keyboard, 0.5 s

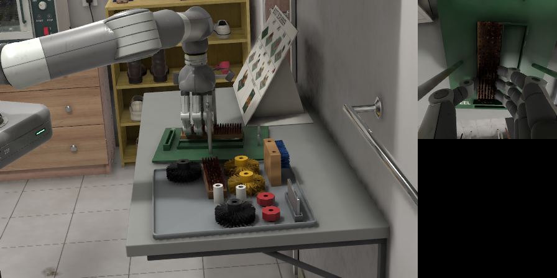R -58 637 1824, 0 100 -1, -9 -1 -100, 32, tips 0 -28 175, 30 27 178, 0 27 178, -30 27 178. Camera 690, -2 35 94, 100 5 0

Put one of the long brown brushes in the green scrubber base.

> f2 x15
